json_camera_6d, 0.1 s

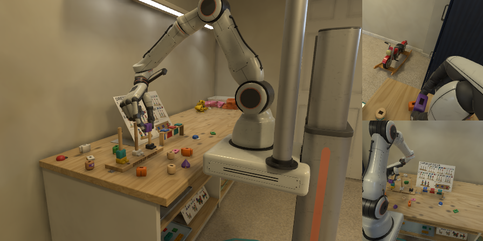R -141 21 966, 31 95 -1, -48 15 -87, 19, tips 21 38 176, 21 93 178, 10 64 89, -14 60 80, -31 60 72. Base. Camera 415, 0 -98 -21
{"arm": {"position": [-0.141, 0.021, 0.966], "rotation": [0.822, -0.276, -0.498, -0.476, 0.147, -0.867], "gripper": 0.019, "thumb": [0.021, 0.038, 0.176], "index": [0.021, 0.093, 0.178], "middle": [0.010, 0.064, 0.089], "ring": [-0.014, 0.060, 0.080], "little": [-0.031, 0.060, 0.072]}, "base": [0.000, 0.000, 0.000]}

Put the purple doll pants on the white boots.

{"arm": {"position": [-0.173, -0.007, 1.011], "rotation": [0.819, -0.283, -0.500, -0.471, 0.167, -0.866], "gripper": 0.004, "thumb": [0.022, 0.050, 0.174], "index": [0.024, 0.082, 0.175], "middle": [0.009, 0.064, 0.089], "ring": [-0.015, 0.060, 0.080], "little": [-0.030, 0.059, 0.073]}, "base": [0.000, 0.000, -0.001]}
